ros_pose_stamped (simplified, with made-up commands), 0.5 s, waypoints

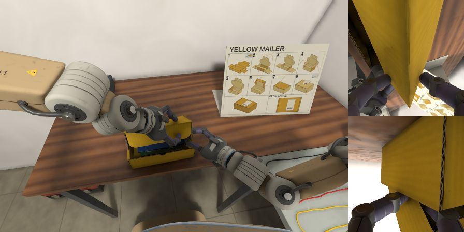R 394 -129 943, 84 48 -26, -49 87 1, 0, tips 0 -4 144, 0 9 147. L 376 -79 1009, 34 -57 -75, 92 1 40, 38, tips 0 27 144, 0 -28 145. Base. Camera 92 -16 1406, 64 -12 -76, -19 -98 0
right_pose: {position: {x: 0.3943, y: -0.1291, z: 0.9430}, orientation: {x: -0.201, y: 0.769, z: 0.157, w: 0.586}}
right_gripper: {position: 0.0000}
right_thumb: {thumb_x: 0.0000, thumb_y: -0.0040, thumb_z: 0.1442}
right_index: {index_x: 0.0000, index_y: 0.0090, index_z: 0.1472}
left_pose: {position: {x: 0.3763, y: -0.0786, z: 1.0088}, orientation: {x: 0.700, y: 0.620, z: -0.068, w: 0.348}}
left_gripper: {position: 0.0377}
left_thumb: {thumb_x: 0.0000, thumb_y: 0.0265, thumb_z: 0.1442}
left_index: {index_x: 0.0000, index_y: -0.0278, index_z: 0.1451}
base: {forward: 0.0000, left: 0.0000, turn_left: 0.000}

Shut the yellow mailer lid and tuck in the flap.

right_pose: {position: {x: 0.3933, y: -0.1284, z: 0.9374}, orientation: {x: -0.207, y: 0.771, z: 0.157, w: 0.582}}
right_thumb: {thumb_x: 0.0000, thumb_y: 0.0089, thumb_z: 0.1381}
right_index: {index_x: 0.0000, index_y: -0.0320, index_z: 0.1142}
left_pose: {position: {x: 0.3828, y: -0.0780, z: 1.0049}, orientation: {x: 0.698, y: 0.630, z: -0.090, w: 0.328}}
left_gripper: {position: 0.0416}
left_thumb: {thumb_x: 0.0000, thumb_y: 0.0315, thumb_z: 0.1451}
left_index: {index_x: 0.0000, index_y: -0.0267, index_z: 0.1453}
base: {forward: -0.0001, left: 0.0002, turn_left: 0.000}
